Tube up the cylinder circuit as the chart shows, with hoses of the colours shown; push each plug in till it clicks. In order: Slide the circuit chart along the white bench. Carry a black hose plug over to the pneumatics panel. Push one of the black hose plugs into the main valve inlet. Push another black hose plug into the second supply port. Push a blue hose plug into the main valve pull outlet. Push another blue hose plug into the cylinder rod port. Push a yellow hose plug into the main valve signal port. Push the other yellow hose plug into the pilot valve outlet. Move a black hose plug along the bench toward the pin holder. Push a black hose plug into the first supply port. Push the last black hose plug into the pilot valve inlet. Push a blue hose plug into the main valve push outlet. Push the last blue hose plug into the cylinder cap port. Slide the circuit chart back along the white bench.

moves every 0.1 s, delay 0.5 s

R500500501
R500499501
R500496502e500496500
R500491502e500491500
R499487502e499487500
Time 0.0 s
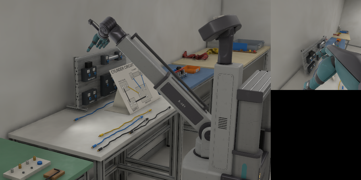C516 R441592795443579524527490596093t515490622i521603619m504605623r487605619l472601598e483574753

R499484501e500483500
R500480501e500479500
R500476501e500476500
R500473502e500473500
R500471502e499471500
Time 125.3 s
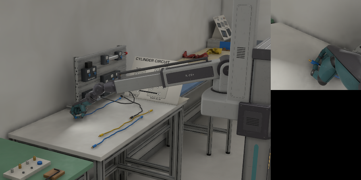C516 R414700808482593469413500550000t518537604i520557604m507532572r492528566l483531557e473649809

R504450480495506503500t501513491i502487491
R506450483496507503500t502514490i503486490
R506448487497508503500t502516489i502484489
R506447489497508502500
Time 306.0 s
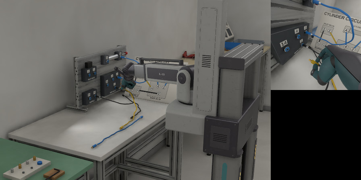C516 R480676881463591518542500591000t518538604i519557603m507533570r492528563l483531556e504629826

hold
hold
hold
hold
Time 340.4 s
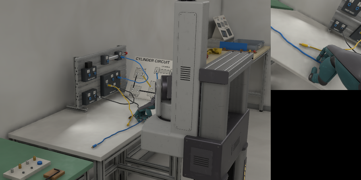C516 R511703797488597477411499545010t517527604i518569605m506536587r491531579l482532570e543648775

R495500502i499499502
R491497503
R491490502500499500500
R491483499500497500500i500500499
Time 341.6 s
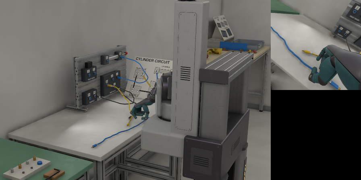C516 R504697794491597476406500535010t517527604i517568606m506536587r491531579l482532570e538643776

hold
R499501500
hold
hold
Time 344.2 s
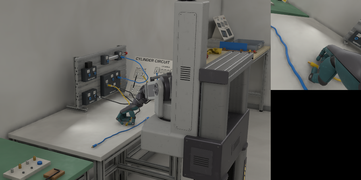C516 R486703788495597475402500520010t517527604i518567605m506536587r491531579l482532570e522648776

Rt500505501i500497501
hold
Ri501496501
Ri500496501
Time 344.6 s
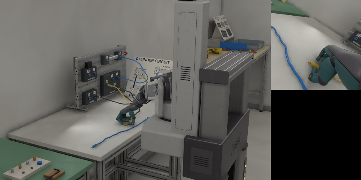C516 R486704788495597475402500520009t518527603i518567604m506536587r491531579l482532570e521649776

Rt499502501i500496500
Rt499502501i500496500
Rt500503501i501496500
Rt500503501i501496499
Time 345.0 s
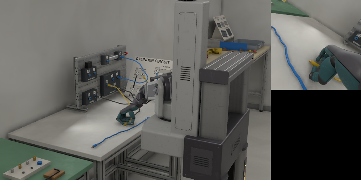C516 R486704788495597475402500520004t518531603i518564604m506536587r491531579l482532570e521649776

Rt500500501i500500501
Rt500504499i501496498m500499498r500499497l501500499
Rt500509497i501491495m500498496r500499496l501499497
Rt500512494i502488492m500498496l502499496
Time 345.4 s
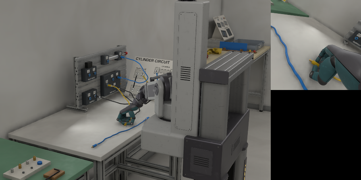C516 R486704788495597475402500520000t518533603i519559604m506536587r491531579l482532570e521649776

Rt500510495m500498496r500499496l502499496
Rt501512495i503487492m500498496r500499496l502500496
Rm500498496r500499496l501499496
Rt500511494m500499496r500499496l501499496
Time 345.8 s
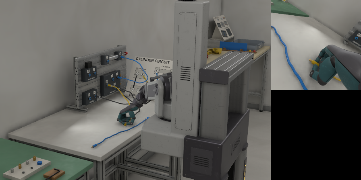C516 R486704788495597475402500520000t519535602i520557603m506536586r491531578l482532569e521649776

Rm500499496r500499496l500499496
Rm500499496r500499496
R499501500499500500500t501514492i504485490m500499496r500499496
R499497500497500501500t501515491i504484489m500499496r500499496l500501499
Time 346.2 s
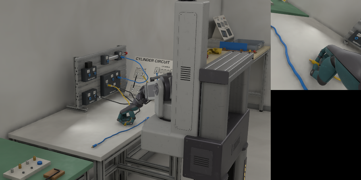C516 R486704788495597475402500520000t519537603i519557603m506533581r491530574l484531564e521649776

R499493501496500501500r500500496l501501499
R500489501495500501500t501511493i503488492m500500497r500500496l501501499
R500490500496500501500t500506495i501492495m500500497r500500496l500501498
R499495500t500506496m500501498
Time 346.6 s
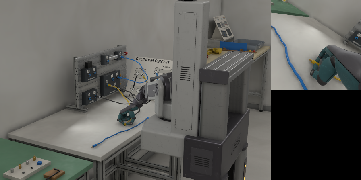C516 R486704788495597475402500520000t519537603i519557603m507532576r491529569l483530559e521649776

Rm500501498
Ri502492495r500501498l501500501
hold
hold
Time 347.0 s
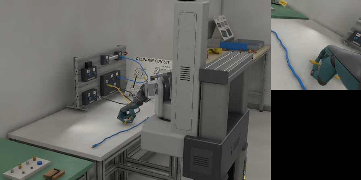C516 R486700788493595469402500520000t518537604i519557603m507531572r492528566l484531557e522647778

hold
hold
hold
hold
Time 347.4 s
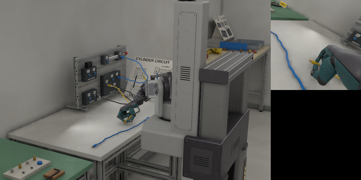C516 R486699788493595468402500520000t518537604i519557604m507532570r492528564l483531556e522646779

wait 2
R507500503501498498500
R516500506502496496500
R522499508502496495500
R524499508503495495500
R524500508503495495500t502507495i501491495
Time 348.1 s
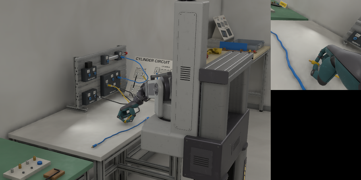C516 R486699788493595468402500520000t518537604i520557604m507532570r492529564l484531556e522646779

R523500508503495495500t502509494i501489494
R521499508503495495500t502507495i501491495l500500501
R518500506502496495500t501506495i500492495
R515502505502497496500
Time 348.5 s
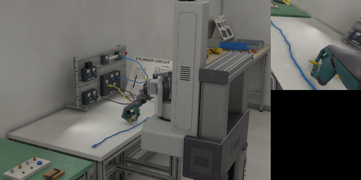C516 R494699791500596471401505515000t517537604i520557604m507532570r492529564l484531556e525645781

R511503504502497497500
R506506503
R502508501
hold
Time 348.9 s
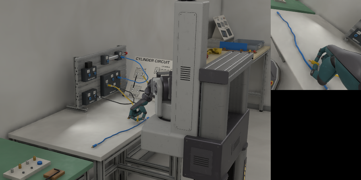C516 R505699794508597476401510508000t518537604i521557604m507532570r492529564l483531556e531643784

hold
hold
hold
hold
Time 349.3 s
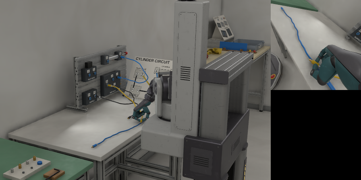C516 R510701796512597478401514505000t519537603i519557604m507532570r492529564l483531556e533643785

hold
hold
R499501501
hold
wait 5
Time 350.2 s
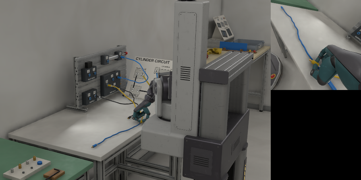C516 R510702796512597478401514505000t519537603i519557604m507532570r492529564l483531556e533644785

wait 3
Rt500506497
Rt500503498i501496498r500500499
R498501500t500500499i500501500r500499500l501500500
Rt500499500r499500500l500500499
Rr500500499l499500500
R499502500t500498500i499500500r500501500l500500501
Rt500498500i500501500l500500501
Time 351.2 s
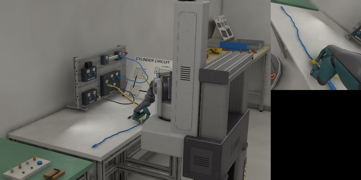C516 R510702796512597478401514505000t519537603i519557604m507532570r492529564l483531556e533644785

R499502501t500497501i499502501
Rt500497500i500502500
R499501500t500498500r500500499
Rt500501500i500501500m500500503r500500503l500500504
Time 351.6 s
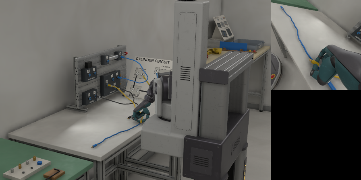C516 R509702796512597478401514505000t519536603i519559604m507532570r492528564l483531555e533644785

hold
hold
Ri500501500m500501503r500500501
hold
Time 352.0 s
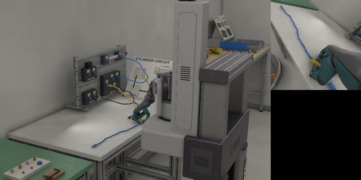C516 R509703796512597478401514505000t519533604i518561605m507532570r492529565l483531556e533645785

hold
Rm500500501
Rt499504500i500497499m499503513r499502510l500501511
Rt499505500i501495499
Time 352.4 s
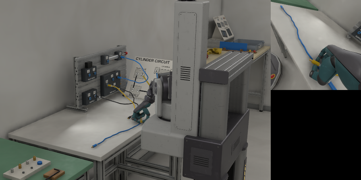C516 R509703796512597478401514505000t519534604i519561605m507532572r492529568l482531560e533645785

hold
Rt500501499i500498499r500501502
Rt501507495i501493495m500499497r500499497l500500499
Rt501512492i502488492m501498496r500499496l501499496
Rt502514491i503486491m501498496r500499496l502499496
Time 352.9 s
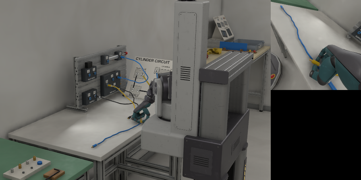C516 R509703796512597478401514505000t519534604i519562604m507533577r492529570l482531562e533645785

Rt502514492i503486491m501498496r500499496l502500496
Rm500498496r500499496l501500496
Rm500498496r500499496l501499496
Rm500499496r500499496l501499496
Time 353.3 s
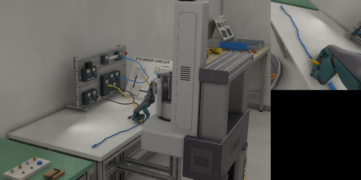C516 R509703796512597478401514505000t518537604i519559604m506536586r491531578l482532570e533645785

R499498500500501500500t502514492i503485490m500499496r500499496l501500496
R499494500500503500500m500499496r500499496l500500497
R499489500500507500500t502515491m500499496r500499496
R499485500500510500500m500500496r500499496l500500498
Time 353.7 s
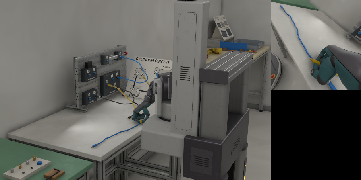C516 R509703796512597478401514505000t518539602i519558603m507533581r491530574l484531564e533645785

R498483502498511500500
R494484506493512501500m500501498r500500497l500501499
R490486509490512503500
R488487511489512504500m500501498r500501497
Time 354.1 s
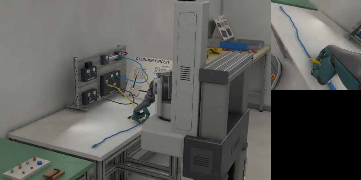C516 R509702796512597478401514507000t518539602i519558603m507532576r492529570l484530559e533644785

R488489512489514504500
R487490514490515504500
R485490516492515504500
R484491517493516504500
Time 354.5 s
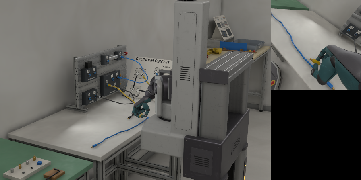C516 R508695797507596471404514523000t518539602i519558603m507532572r492528566l484531557e534639784

R483491518495517503500
R483491520498517501500
R482491521499518500500
R482490521500518500500
